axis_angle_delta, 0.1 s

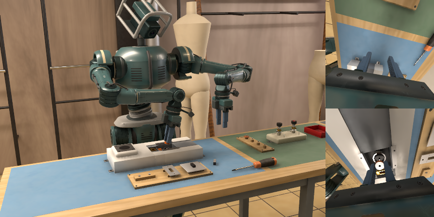R 340 12 82, 0 -23 -97, 100 0 0, 24. L 383 264 136, 0 -1 -100, 100 0 0, 47. Base. Camera 1665 -469 556, -92 32 -23, 34 94 -3

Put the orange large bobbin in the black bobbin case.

right position: 0.0 -0.1 -0.5; rotation: -0.37 0.30 0.88 0.2; gripper: 1.4
left position: 0.0 0.0 0.0
base: 0.0 0.0 0.0
